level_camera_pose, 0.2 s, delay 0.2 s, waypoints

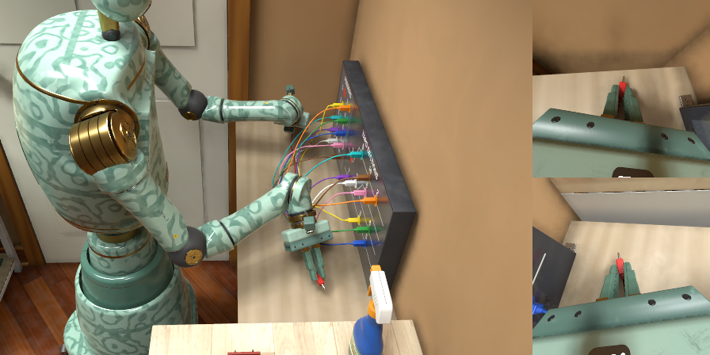R 164 982 777, 29 72 -63, -91 1 -41, 11. L 137 995 1417, 18 71 68, 97 1 -26, 11. Base. Camera 1026, 3 66 75, 100 -4 0
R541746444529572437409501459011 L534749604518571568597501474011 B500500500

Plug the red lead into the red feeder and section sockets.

R537735449537572441415501448000 L534742603517570569597501475000
